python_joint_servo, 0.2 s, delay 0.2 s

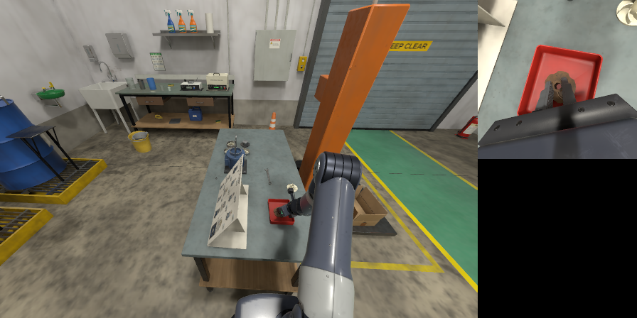R joints 14 62 92 88 23 53, 585 -36 796, 48 29 -83, 51 -86 0, 19. Torso joints 541. Base. Camera 28 160 1580, 79 6 -61, 8 -100 0
arm.servo_j([0.237, 1.077, 1.602, 1.543, 0.404, 0.926])
arm.gripper.move(0.019)
torso.move(0.541)
base.move(0.000, 0.000, 0.000)

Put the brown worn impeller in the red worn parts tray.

arm.servo_j([0.237, 1.077, 1.603, 1.530, 0.401, 0.940])
arm.gripper.move(0.030)
